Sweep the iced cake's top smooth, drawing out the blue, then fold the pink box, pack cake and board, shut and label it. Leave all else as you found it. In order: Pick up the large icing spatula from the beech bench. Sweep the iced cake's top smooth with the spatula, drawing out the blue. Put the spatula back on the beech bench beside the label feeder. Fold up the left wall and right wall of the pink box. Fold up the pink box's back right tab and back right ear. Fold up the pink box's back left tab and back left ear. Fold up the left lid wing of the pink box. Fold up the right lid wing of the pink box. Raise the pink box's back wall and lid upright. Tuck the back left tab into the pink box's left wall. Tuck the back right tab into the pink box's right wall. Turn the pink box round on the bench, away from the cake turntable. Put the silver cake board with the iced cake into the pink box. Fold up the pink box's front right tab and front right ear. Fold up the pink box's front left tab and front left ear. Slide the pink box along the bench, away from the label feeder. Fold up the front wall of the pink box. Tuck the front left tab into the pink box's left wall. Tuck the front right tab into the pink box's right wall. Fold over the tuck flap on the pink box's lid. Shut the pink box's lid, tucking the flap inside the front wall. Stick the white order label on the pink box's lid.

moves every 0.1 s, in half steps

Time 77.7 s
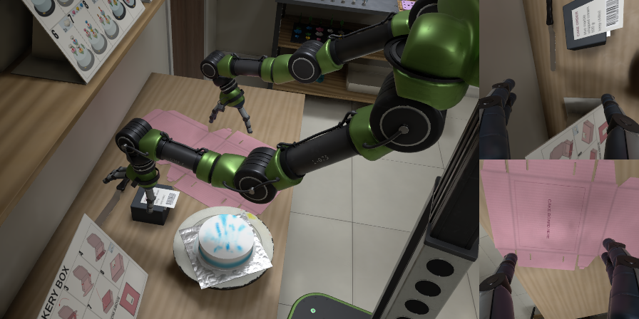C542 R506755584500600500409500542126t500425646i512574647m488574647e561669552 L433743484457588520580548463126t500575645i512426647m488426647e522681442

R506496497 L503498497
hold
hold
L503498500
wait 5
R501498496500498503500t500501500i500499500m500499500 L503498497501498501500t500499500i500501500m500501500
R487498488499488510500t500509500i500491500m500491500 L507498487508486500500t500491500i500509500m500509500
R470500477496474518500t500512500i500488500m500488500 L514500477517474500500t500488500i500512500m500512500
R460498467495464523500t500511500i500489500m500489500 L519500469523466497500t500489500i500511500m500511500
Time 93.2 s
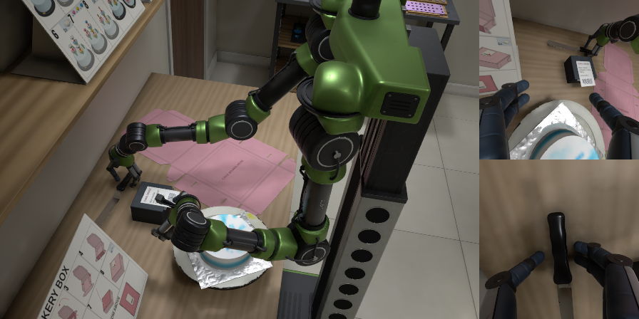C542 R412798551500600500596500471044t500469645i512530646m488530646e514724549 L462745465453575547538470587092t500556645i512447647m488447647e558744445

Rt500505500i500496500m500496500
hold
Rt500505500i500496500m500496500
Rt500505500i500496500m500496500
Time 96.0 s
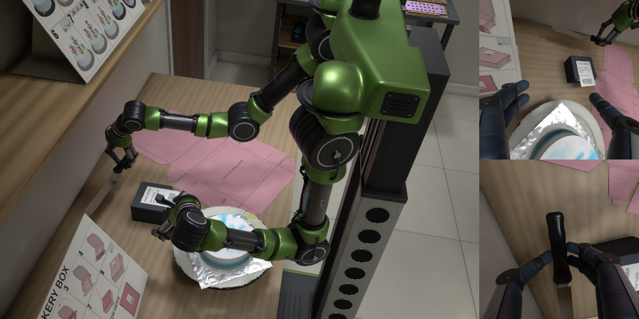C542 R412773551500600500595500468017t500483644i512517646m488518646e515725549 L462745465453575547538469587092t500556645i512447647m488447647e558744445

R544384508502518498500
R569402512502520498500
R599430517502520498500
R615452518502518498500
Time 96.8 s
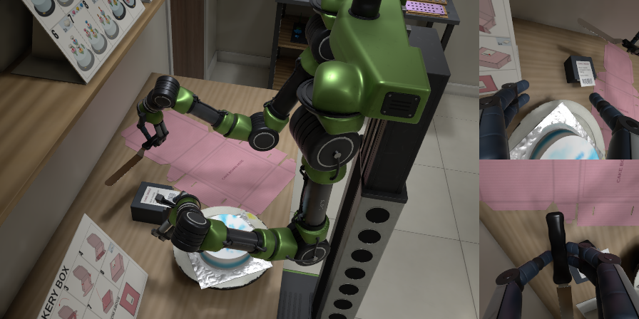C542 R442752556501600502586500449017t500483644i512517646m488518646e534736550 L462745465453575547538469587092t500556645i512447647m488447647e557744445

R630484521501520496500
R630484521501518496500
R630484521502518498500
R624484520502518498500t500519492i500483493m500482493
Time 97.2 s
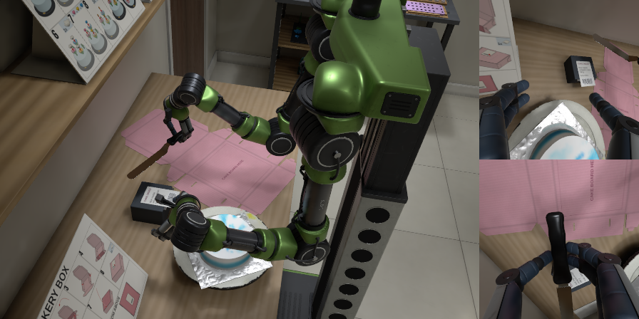C542 R464749559502600503580500440017t500483644i512517646m488518646e548741551 L462745465453575547538469587092t500556645i512447647m488447647e557744445

R590488514502514498500
R550494509
hold
hold
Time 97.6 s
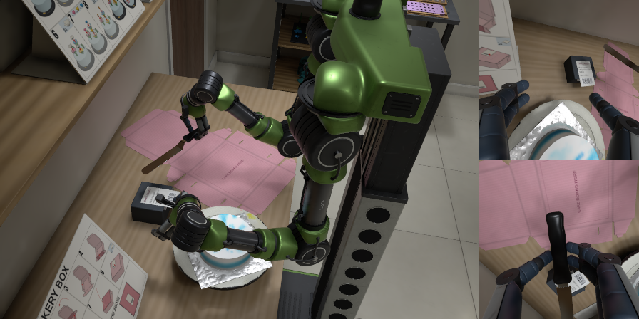C542 R475748561503600503576500435017t500483644i512517646m488518646e556742551 L462745465453575546538470587092t500556645i512447647m488447647e557744445

hold
hold
B498501500
B493505500
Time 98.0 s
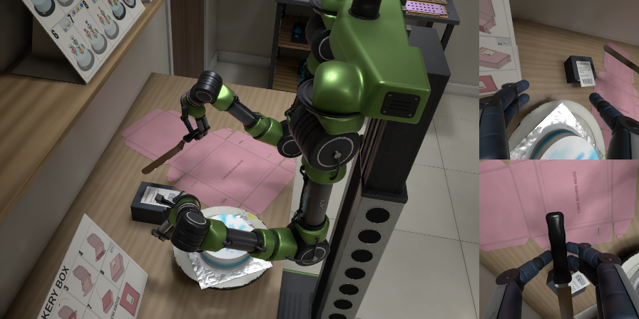C542 R475748561504600504576499435017t500483644i512517646m488518646e556742551 L462745465453575546538470587092t500556645i512447647m488447647e558744445

B486512500
B479518500
B471523500
B465528500
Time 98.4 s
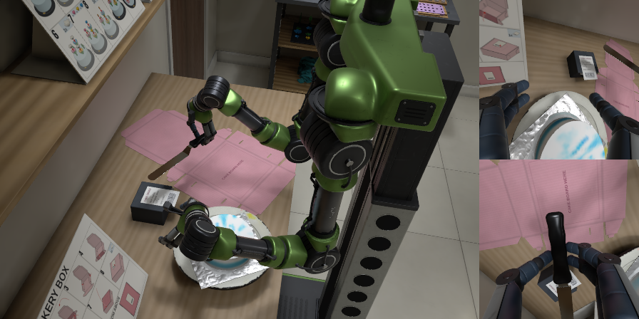C542 R482748553504600503576499435017t500483644i512517646m488518646e564742543 L469746457453575546538470587092t500556645i512447647m488447647e565744436

B460533499
R502498498 B455536499
B451539500
B449541500
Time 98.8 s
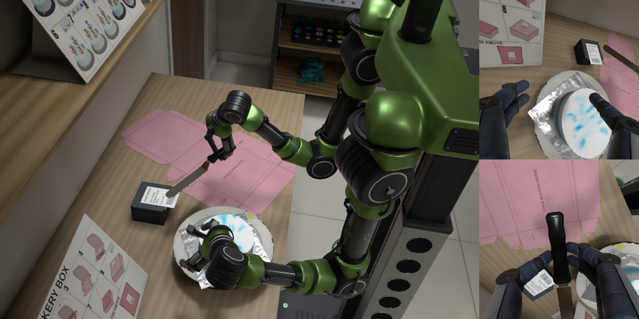C542 R499748534504600503576499435017t500483644i512517646m488518646e580742524 L485745438453575546538470587092t500556645i512447647m488447647e581744418

B448543499
B447543499
B447543500
B449541500
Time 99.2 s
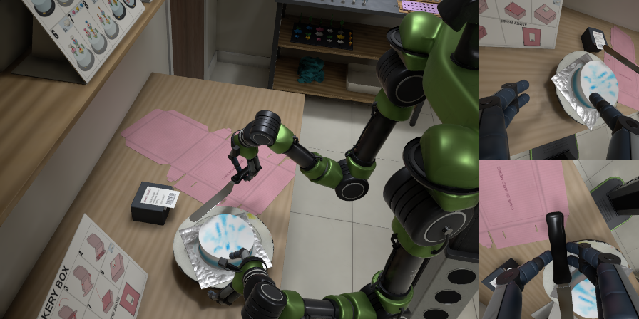C542 R518748511504600504576500435017t500483644i512517646m488518646e599742501 L505745415453575547538469587092t500556645i512447647m488447647e600744395

B452539499
B455536499
B460533500
B465528500
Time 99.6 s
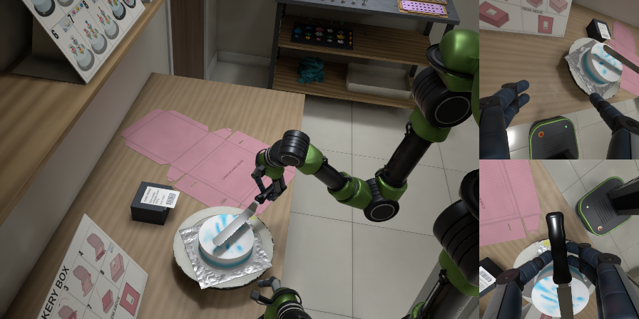C542 R535748492504600504576500435017t500483644i512517646m488518646e616742482 L522745396453575547538469587092t500556645i512447647m488447647e617744376

B472523500
Rt500518493m500482492 B478517500
B486512500
B493506500
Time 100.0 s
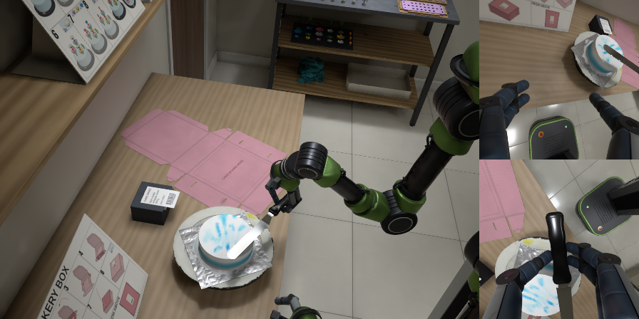C542 R544747482503600504576500435017t500483645i512517646m488517646e625742472 L530745386453575547538469587092t500556645i512447647m488447647e625744366

hold
hold
hold
hold
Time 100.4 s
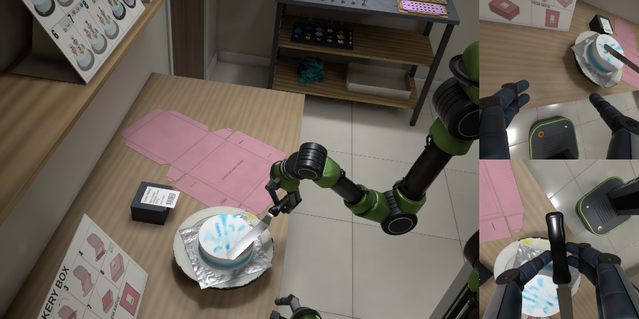C542 R543748482504600503576499435017t500483645i512517646m488517646e625742472 L530746386454575547538470587092t500556645i512447647m488447647e625744366

hold
hold
hold
hold
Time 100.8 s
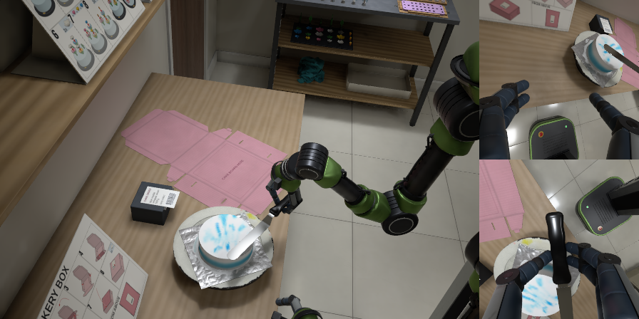C542 R544748482504600504576500435017t500483645i512517646m488517646e625742472 L530745386453575547538469587092t500556645i512447647m488447647e626744366

R504516497505500507500 L488502533510496490500
R507532495510500512500 L475504564523492480500
R513544492513500518500 L467506585531490472500
R512546490513500518500 L465506594533488469500
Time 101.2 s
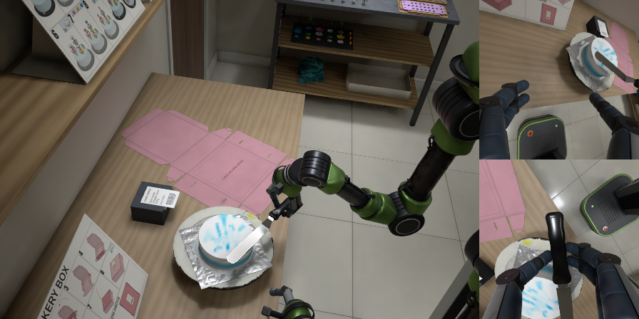C542 R544752481498600508576506435017t500483645i512517646m488517646e631743472 L527746394459575552532458585092t500556645i512447647m488447647e623744365

R509532494511498514500 L463506596535486469500
R506518497 L461506597535486469500
L461506597535486469500
L461508597535488469500
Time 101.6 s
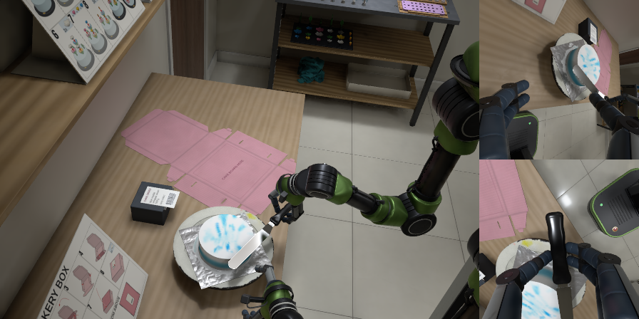C542 R545756481492599513576514436017t500483645i512517646m488517646e638744472 L520747410468570564516438577092t500556645i512447647m488447647e618744364

L463514596535488469500
R502498500 L465520594535486471500
L468532589535486471500
L471546585535486471500
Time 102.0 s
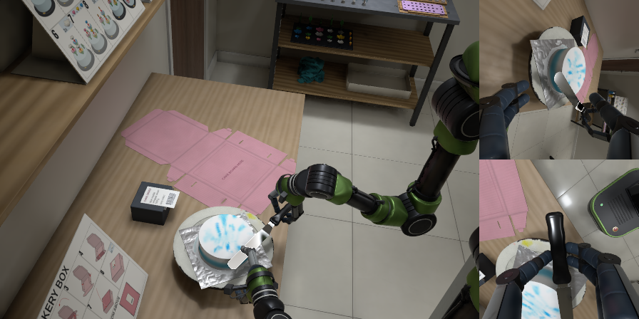C542 R545756481492599513576514436017t500483645i512517646m488517646e638744472 L514750426475561575499422563092t500556645i512447647m488447647e613743365

L475562576528488476500
L480572567519492482500
L486564547
L493552530506498497500
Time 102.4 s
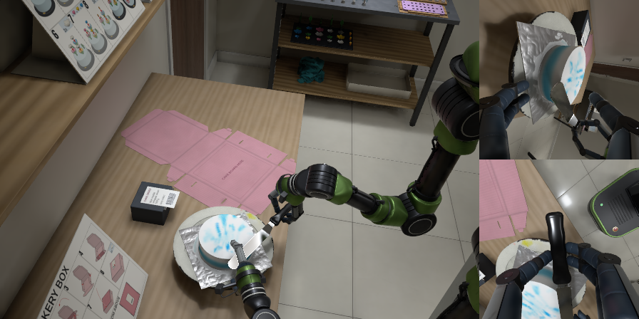C542 R545756481492599513576514436017t500483645i512517646m488517646e638744472 L510761438478554581486416552092t500556645i512447647m488447647e610743366

L499534514502498500500
L501524506
hold
hold
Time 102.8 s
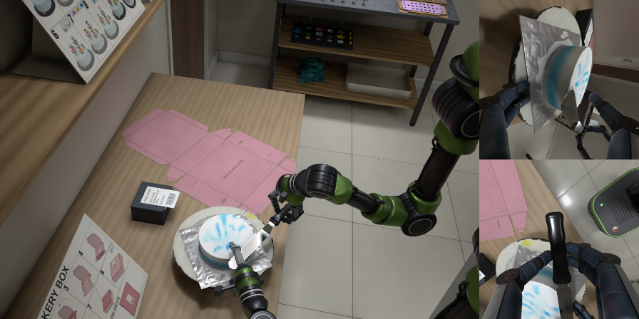C542 R545756481492599513576514436017t500483645i512517646m488517646e638744472 L510766440477553582486415551090t500556645i512448647m488448647e609743367

Li500497499m500497499
Li500496499m500496499
Li500495499m500495499
L502504502i500494499
Lm500494499
Li500493500m500493500
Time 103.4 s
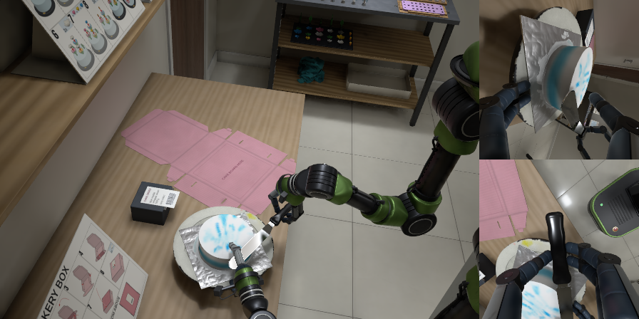C542 R545756481492599513576514436017t500483645i512517646m488517646e638744472 L510766440477554581486416552090t500556645i512449646m488448646e609743367

R500498500500502500500
Li500493500m500493500
Li500492499m500493499
R500500500 Lm500492499
hold
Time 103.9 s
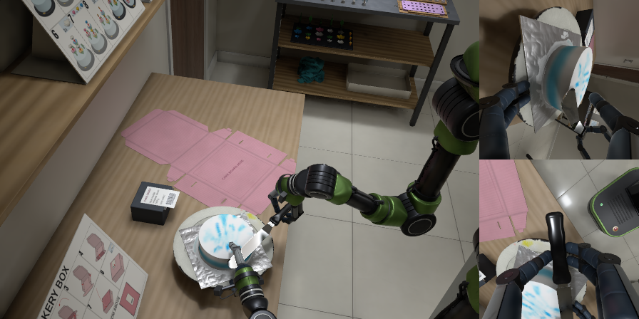C542 R545756481493599513575514435017t500483645i512517646m488517646e638744472 L510766440477554581486416552091t500556645i512448647m488448647e609743367

Li500491499
Lm500491499
R502502498500500498500 Li500491499
R504508497501500494500
R502512500503500493500 Li500490499m500491499
R498512502 Lm500490499
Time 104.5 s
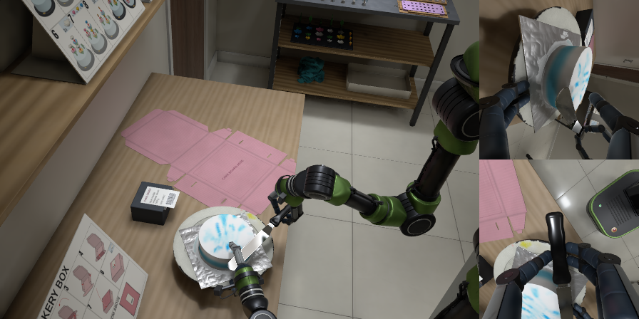C542 R545758481495599513575513435017t500483645i512517646m488517646e637744472 L510765440477554581486416552091t500556645i512447647m488447647e609743367

R491508508
R484504515
R479500520 Li500490498
R476500523
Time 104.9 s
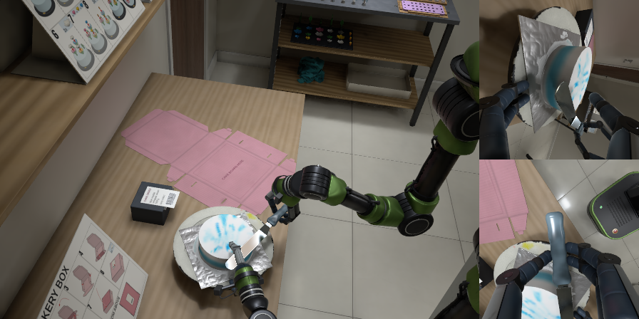C542 R543759483496599514576512436017t500483645i512517646m488517646e635744472 L510765440477553581486415552092t500556645i512447647m488447647e609743367

R474500523 Li500490498m500490498
R474498523
R474498523 Li500489498
R474498523
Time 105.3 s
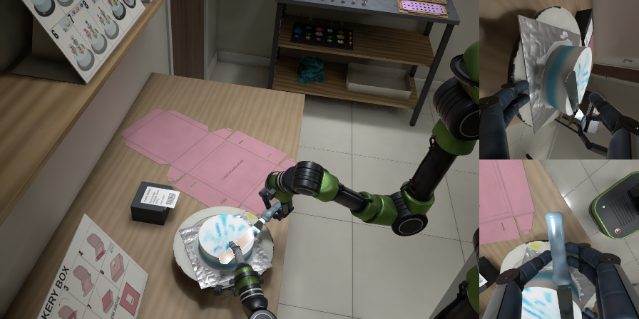C542 R538759487496599514576512436017t500483645i512517646m488517646e631743472 L509765440477553581486415551092t500556645i512446647m488446646e609743367

R474500523 Lm500489498
R474500523
R474498523 Lm500489499
R474498523
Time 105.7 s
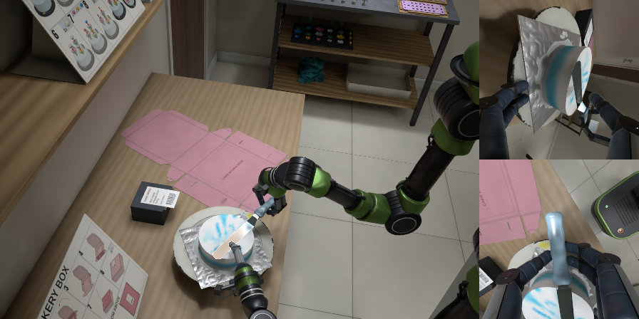C542 R533759490496599514576512436017t500483645i512517646m488517646e627743473 L509765440477553581486415551092t500556645i512446646m488446646e609743367

R476500523
R474498523
R474500523
R474498523
